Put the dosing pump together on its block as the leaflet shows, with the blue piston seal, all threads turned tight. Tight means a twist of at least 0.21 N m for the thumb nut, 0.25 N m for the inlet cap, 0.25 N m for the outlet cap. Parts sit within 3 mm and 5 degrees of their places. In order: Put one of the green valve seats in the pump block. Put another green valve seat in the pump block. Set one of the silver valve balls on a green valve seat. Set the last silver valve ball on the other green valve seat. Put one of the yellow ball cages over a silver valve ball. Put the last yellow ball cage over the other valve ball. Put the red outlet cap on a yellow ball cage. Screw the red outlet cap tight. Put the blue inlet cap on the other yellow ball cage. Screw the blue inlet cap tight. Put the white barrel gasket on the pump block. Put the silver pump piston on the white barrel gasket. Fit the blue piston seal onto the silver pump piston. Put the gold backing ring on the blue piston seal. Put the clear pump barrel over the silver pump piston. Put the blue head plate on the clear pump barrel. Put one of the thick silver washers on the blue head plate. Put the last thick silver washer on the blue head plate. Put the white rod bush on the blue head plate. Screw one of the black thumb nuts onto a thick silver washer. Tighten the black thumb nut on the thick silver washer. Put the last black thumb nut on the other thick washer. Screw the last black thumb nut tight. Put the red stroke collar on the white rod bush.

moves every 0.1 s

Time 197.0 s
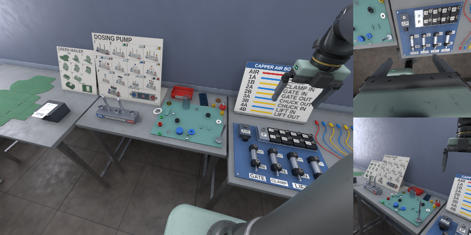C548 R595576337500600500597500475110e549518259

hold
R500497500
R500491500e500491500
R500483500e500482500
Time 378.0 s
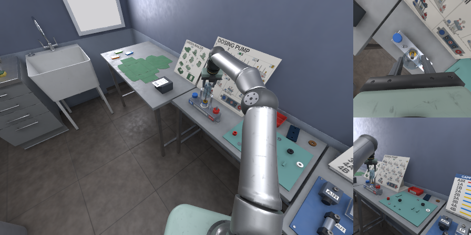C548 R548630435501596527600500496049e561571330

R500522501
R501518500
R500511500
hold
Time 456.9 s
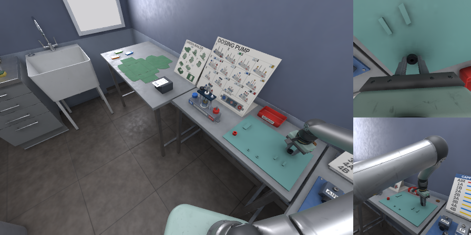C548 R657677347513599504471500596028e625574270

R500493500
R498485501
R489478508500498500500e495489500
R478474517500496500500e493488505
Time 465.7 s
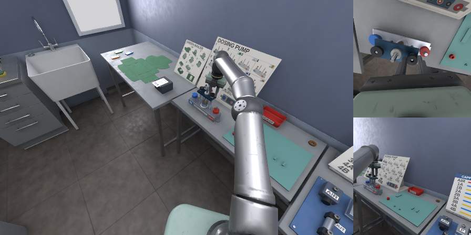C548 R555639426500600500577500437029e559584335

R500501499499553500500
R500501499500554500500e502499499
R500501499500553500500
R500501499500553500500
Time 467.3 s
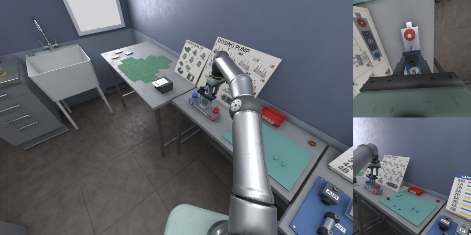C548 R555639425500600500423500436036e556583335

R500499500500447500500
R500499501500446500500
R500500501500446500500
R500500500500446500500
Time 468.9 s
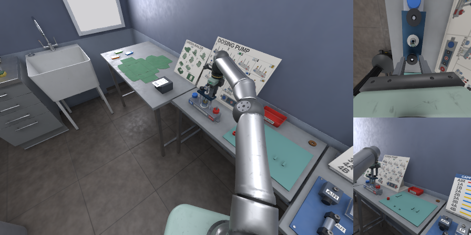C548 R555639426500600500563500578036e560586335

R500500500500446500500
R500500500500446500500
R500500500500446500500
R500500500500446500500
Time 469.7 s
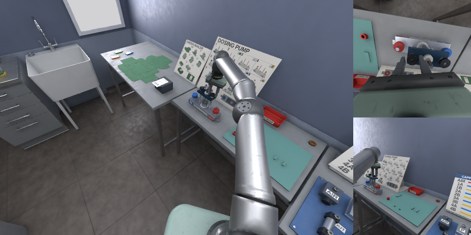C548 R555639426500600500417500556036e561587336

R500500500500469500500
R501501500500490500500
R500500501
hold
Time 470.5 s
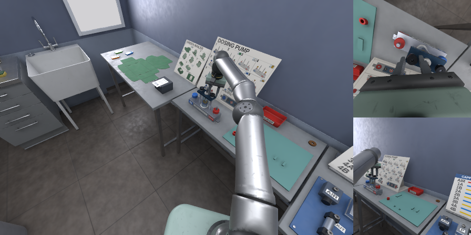C548 R555639426500600500408500540036e561588336

R500500500500546500500
R500500500500553500500
R500500500500554500500
R500500500500554500500
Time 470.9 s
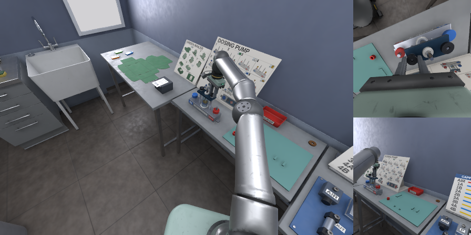C548 R555639426500600500471500596029e560587336

R500500500500554500500
R500500500500555499500e500499499
R500500500500555500500
R500500500500554500500
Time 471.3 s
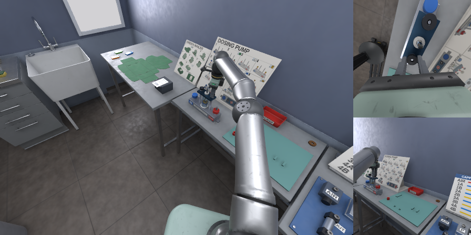C548 R555639426500600500552500586029e560587336

R501500500500554500500
R500500499500554500500
R500500499500554500500
R500500499500555500500e500500500
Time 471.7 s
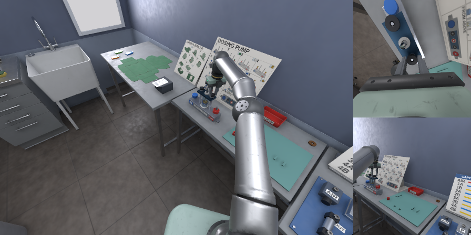C548 R555639426500600500598500519029e560585335

R500500499500555500500
R500500499500554500500
R500500499499554500500
R500500499499554500500
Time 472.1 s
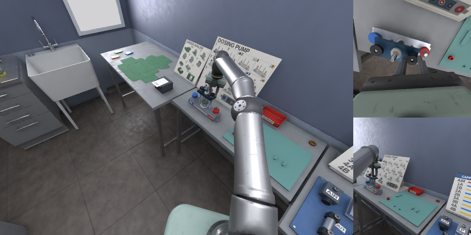C548 R555639426500600500586500448029e558585335

R500500499500554500500
R500500499500554500500
R500500499500554500500e501499501
R500500500500554500500
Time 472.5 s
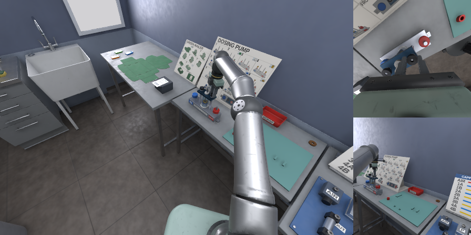C548 R555639426500600500509500400029e558584335

R500500500500555500500
R500500500500555500500
R500500500500554500500
R500500500500554500500
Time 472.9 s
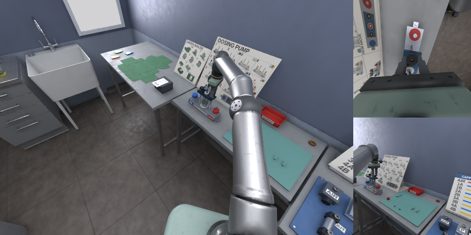C548 R555639426500600500432500427029e557583335

R500500500500550500500
R500500500500531500500
hold
hold
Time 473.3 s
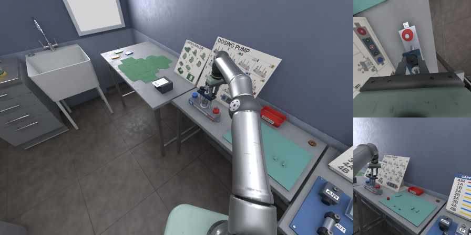C548 R555639426500600500410500457029e556583335

R500500500500500500500
R500500500500496500510
R500500500500477500507
R500500500500456500500e505502500
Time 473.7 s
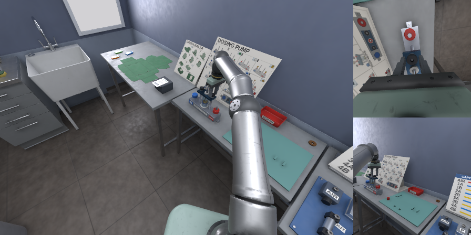C548 R555639426500600500417500444036e556583335

R500500500500447500500
R500500500500446500500
R500500500500447500500
R500500500500446500500
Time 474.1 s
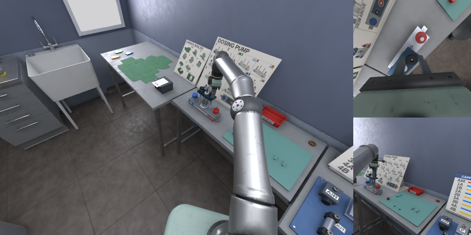C548 R555639426500600500485500401036e558584335

R500500500500446500500
R500500500500446500500
R500500500500446500500e504505501
R500500500500446500500
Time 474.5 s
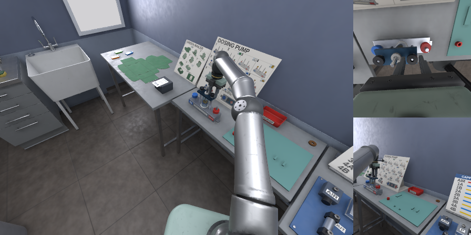C548 R555639426500600500571500430036e559584335

R501500500500446500500
R500500500500446500500
R500500500500446500500
R500500500500446499500
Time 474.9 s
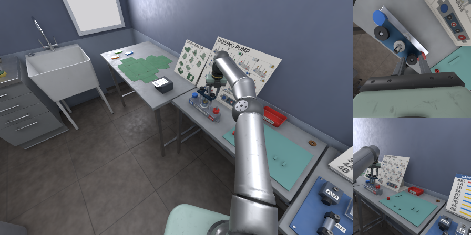C548 R555639426500600500600500505036e559585335

R500500500500446499500
R499500500500446500500
R500500500500445500500
R500500500500445500500e503505501
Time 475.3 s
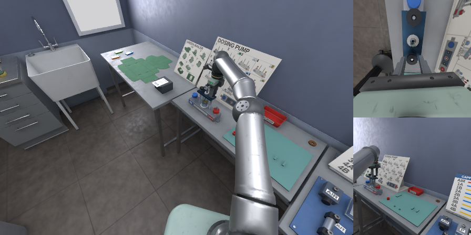C548 R555639426500600500563500578036e560585335

R500500500500446500500
R501501500500446500500
R500500500500446500500
R500500500500446500500
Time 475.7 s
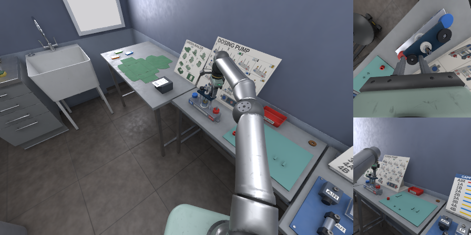C548 R555639426500600500484500599036e561587336

R500500500500446500500
R500500500500446500500
R499500500500446500500
R500500500500450500500e503503499
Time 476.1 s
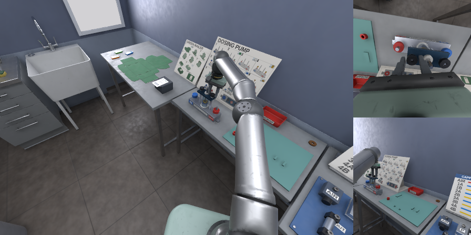C548 R555639426500600500417500556036e561587336

R501500500500469500500
R501500500500489500500
R499500500
hold
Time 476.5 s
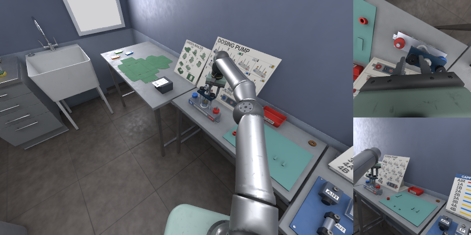C548 R555639426500600500408500539036e561588336

R500500500500504500489
R500500500500523500500
R500500500500544500500
R500500500500553500500
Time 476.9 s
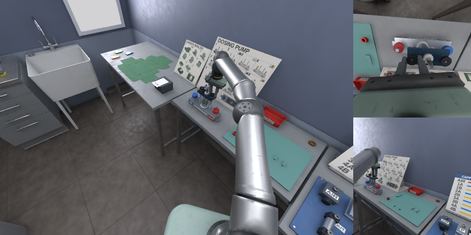C548 R555639426500600500435500576028e561588336

R500500500500554500500
R501500500500554500500
R501500500500554500500e501500500
R501500500500555500500
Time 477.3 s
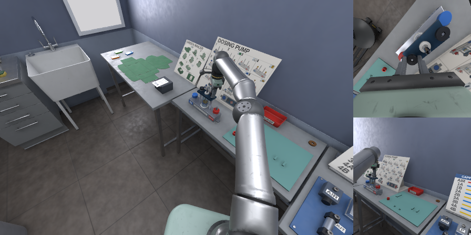C548 R555639426500600500512500599028e561587336

R501500500500555500500
R500500500500554500500
R500500499500554500500
R501500499500554500500
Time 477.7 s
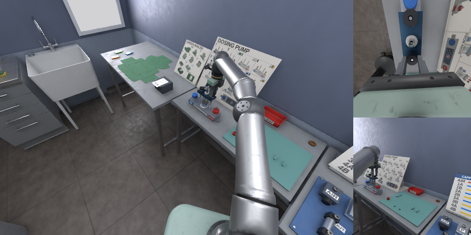C548 R555640426499600500582500557028e560586335

R501500499499554500500e498502501
R500500499499554500500
R500500499500555500500
R500500499500555500500
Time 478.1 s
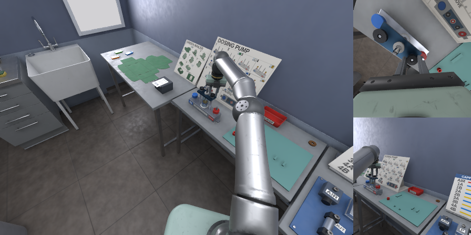C548 R555640426500600500599500488029e560585335

R500500499499554500500
R500500499499554500500
R500500499500554500500e501500501
R500500499500554500500
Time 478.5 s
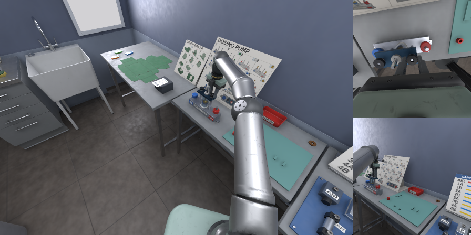C548 R555640426500600500549500413028e559585335

R500500499500554500500
R500500499500554500500
R500500500500554500500
R500500500500554500500
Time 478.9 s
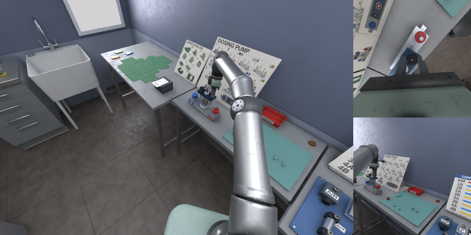C548 R555640426500600500468500405028e558584335

R500500500500554500500
R500500500500554500500
R500500500500551500500
R500500500500531500500
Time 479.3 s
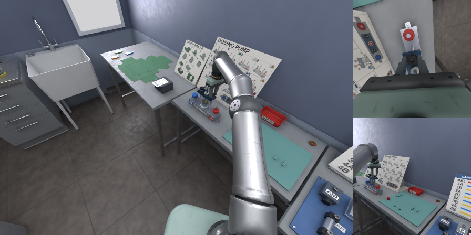C548 R555640426500600500411500454028e556583335

R500500500500510500500
hold
hold
R500500500500477500510e504503500
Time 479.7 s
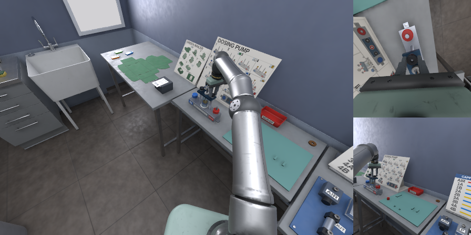C548 R555640426500600500412500453028e556583335

R500500500500454500507
R500500500500446500500
R500499500500446500500
R500500500500446500500
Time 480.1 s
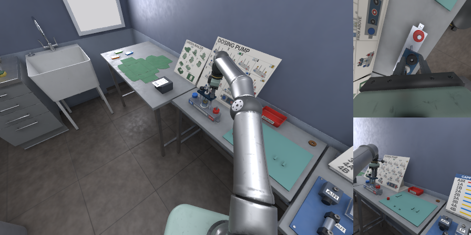C548 R555639426500600500465500406035e557583335

R500500500500446500500
R500500500500446500500
R500500500500446500500
R500500500500446500500e504504501
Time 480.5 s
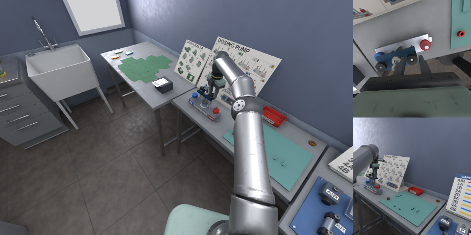C548 R555639426500600500546500411035e558584335

R500500500500446500500
R501501500500446500500
R500500500500446500500
R500500500500446500500
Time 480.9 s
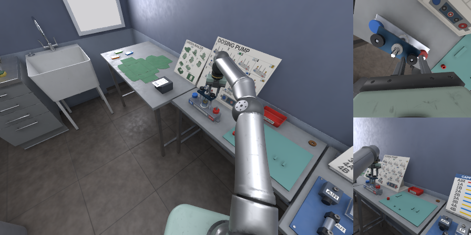C548 R555639426500600500599500484035e559585335

R499500500500446500500
R499500500500445499500
R500500500500445499500e503504501
R500500500500446500500
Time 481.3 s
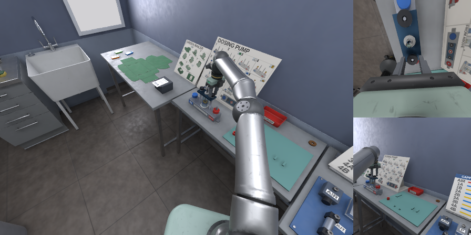C548 R555639426500600500577500563035e560586335

R501500500500446500500
R500500500500446500500
R500500500500446500500
R500500500500446500500
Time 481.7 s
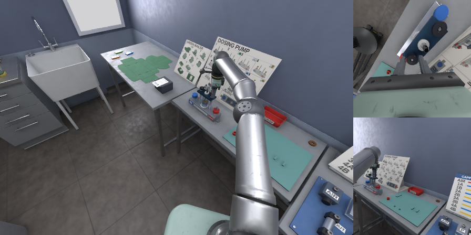C548 R555639426500600500505500600035e561587335

R500500500500446500500
R500500500500446500500
R500500500500446500500
R500500500500446500500e502505501
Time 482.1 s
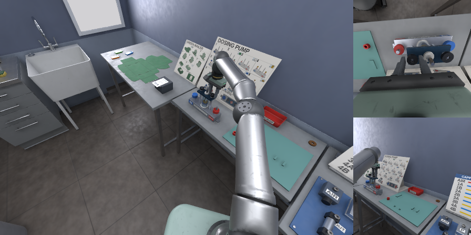C548 R555639426500600500430500571035e561587336

R500500500500450500500
R500500500500469500500
hold
R500500500500498500500
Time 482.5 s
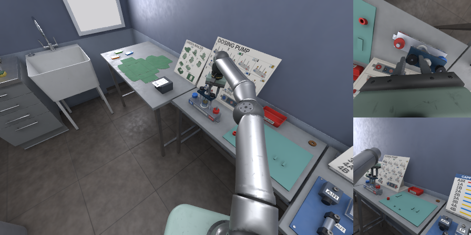C548 R555639426500600500408500540035e561588336

hold
hold
R499500500500524500489
R499500501500547500500
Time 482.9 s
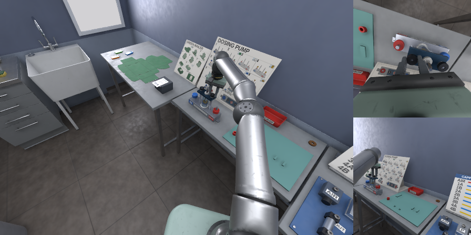C548 R555639426500600500421500561028e561588336

R500500500500554499500
R501500500500554500500
R501500500500554500500
R501500500500554499500e501501499
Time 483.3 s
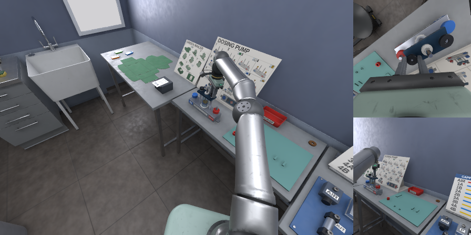C548 R555640426500600500492500600028e561587336

R501500500500554499500
R501500500500554500500
R501500500500555500500
R501500499500555500500
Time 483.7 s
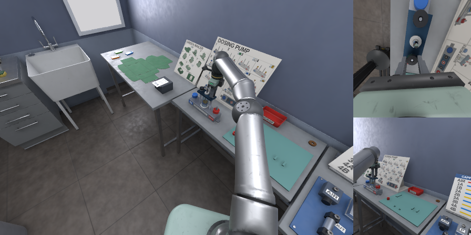C548 R555640426500600500568500573028e560587336

R500500499500554500500
R500500499500554500500
R500500499500554500500
R500500499500554500500
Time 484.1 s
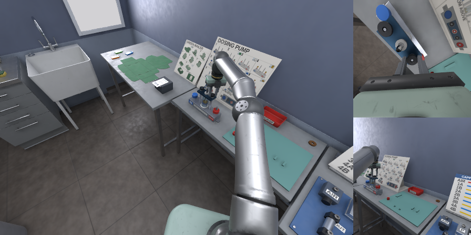C548 R555640426500600500600500499028e560585335

R500500499500555500500e501500500
R500500499500554500500
R500500499500554500500
R500500499500554500500
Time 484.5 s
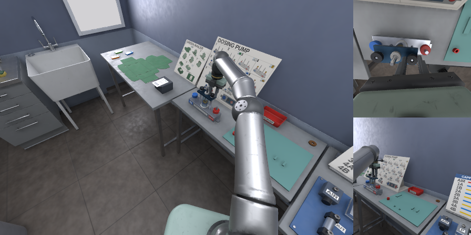C548 R555640426500600500566500425028e559585335

R500500499500554501500
R500500499500554501500
R500500499500555500500
R500500500500555500500
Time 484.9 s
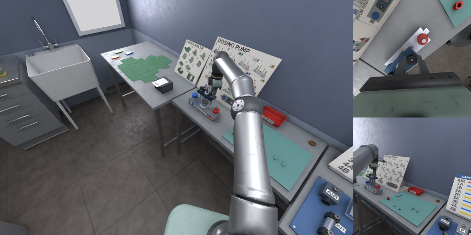C548 R555640426500600500488500401028e558584335

R500500500500554500500e500500500
R500500500500554500500
R500500500500554500500
R500500500500551500500
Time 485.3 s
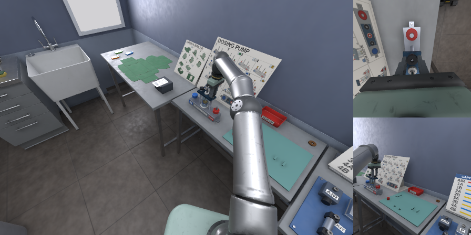C548 R555640426500600500419500441028e557583335

R500500500500531500500
R500500500500510500500
hold
hold
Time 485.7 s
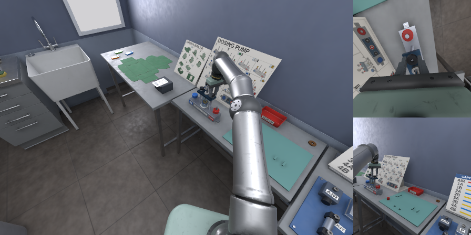C548 R555640426500600500410500457028e557583335

R500500500500478500510
R500500500500455500508
R500500500500448500500
R500500500500448500500
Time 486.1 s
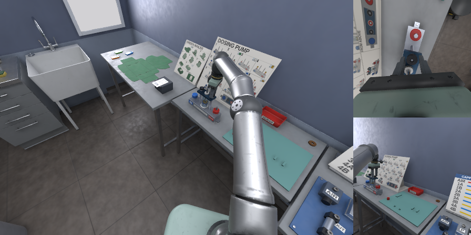C548 R555640426500600500453500412036e557583335

R500500500500447500500
R500500500500447500500e504504501
R500500500500447500500
R500500500500448500500
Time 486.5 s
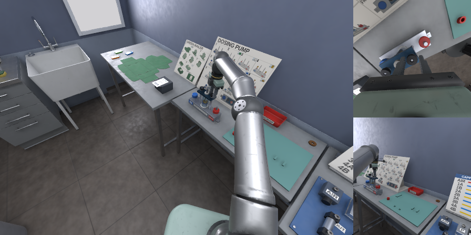C548 R555640426500600500532500405036e559584335

R500500500500448500500
R500501500500447500500
R500500500500447500500
R500500500500448500500
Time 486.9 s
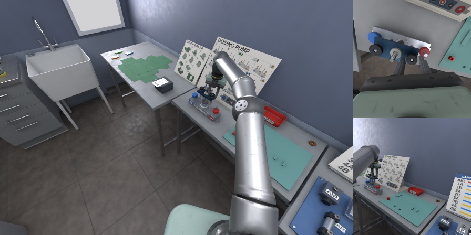C548 R555640426500600500591500458036e559584335

R500500500500447500500e503505501
R500500500500447499500
R500500500500448499500
R500500500500448500500
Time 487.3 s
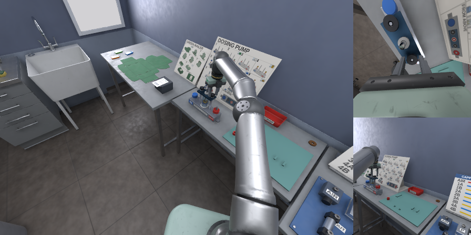C548 R555640426500600500593500537036e560585335

R500500500500447500500
R500500500500447500500
R500500500500448500500
R500500500500448500500
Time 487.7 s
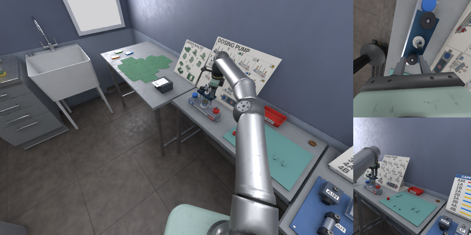C548 R555640426500600500537500593036e561586335

R500500500500447500500e503505501
R500500500500447499500
R501501500500448499500
R499499500500448500500
